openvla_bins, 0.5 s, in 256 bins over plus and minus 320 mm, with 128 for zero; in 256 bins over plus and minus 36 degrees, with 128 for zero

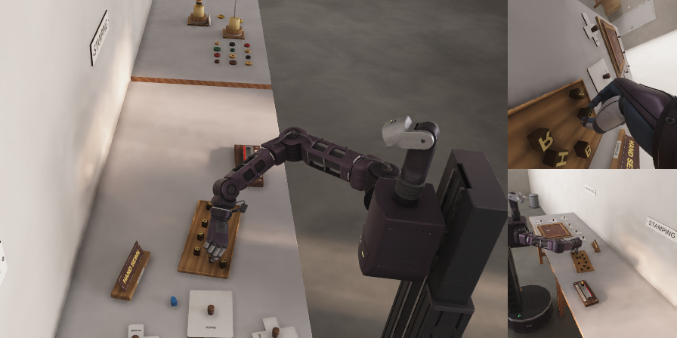R -123 256 1630, -42 79 45, 22 57 -79, 7, tips 13 24 104, 13 50 105, 5 37 56, -8 33 51, -17 33 46. Base. Camera 1983, 9 -81 -58

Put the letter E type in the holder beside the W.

137 95 141 123 172 160 0 128 128 128 128 128 128 128 128 128 128 128 128 128 128 128 128 128 128
